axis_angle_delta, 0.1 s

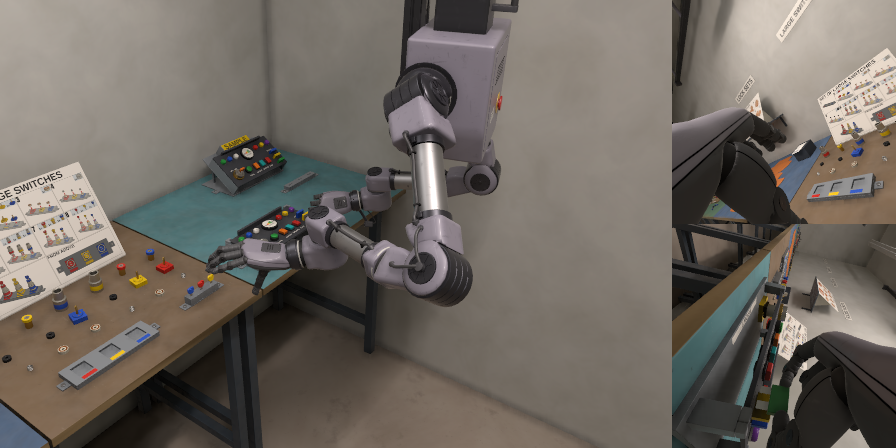R 441 -205 80, 89 -25 -38, 34 92 19, 14, tips 15 26 108, 22 64 110, 5 45 63, -12 43 56, -28 40 51. L 378 374 228, 60 22 -77, -72 -26 -64, 96, tips 15 12 123, 26 -105 124, 5 -106 125, -16 -106 122, -40 -102 103. Base. Camera -202 1332 981, 30 -82 -49, -94 -35 1

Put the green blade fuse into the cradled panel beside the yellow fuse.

right position: 0.0 0.0 -0.3; rotation: 0.39 -0.67 -0.63 0.4; gripper: 0.0; thumb: 0.2 1.1 -0.4; index: -0.1 -1.3 -0.7; middle: 0.0 0.0 0.0; ring: 0.0 0.0 0.0; little: 0.0 0.0 0.0
left position: 0.0 0.0 0.0
